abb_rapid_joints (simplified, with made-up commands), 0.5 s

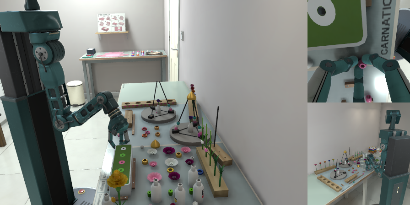R joints -12 -4 131 -13 -89 -164, 388 38 18, 0 0 -100, -99 15 0, 12, tips 0 -10 152, 14 8 154, -14 8 155. Torso joints 626. Base. Camera 951 -783 620, -39 85 -36, 91 41 -3
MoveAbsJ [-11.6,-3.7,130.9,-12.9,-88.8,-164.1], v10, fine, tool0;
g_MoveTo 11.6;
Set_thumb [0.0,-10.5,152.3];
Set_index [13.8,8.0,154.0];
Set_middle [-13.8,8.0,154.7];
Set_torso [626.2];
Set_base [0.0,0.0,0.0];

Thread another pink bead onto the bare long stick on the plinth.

MoveAbsJ [-11.7,-3.6,130.8,-13.1,-88.9,-164.1], v10, fine, tool0;
g_MoveTo 0.0;
Set_thumb [0.0,-10.4,152.3];
Set_index [1.9,1.3,146.7];
Set_middle [-8.4,4.9,152.2];
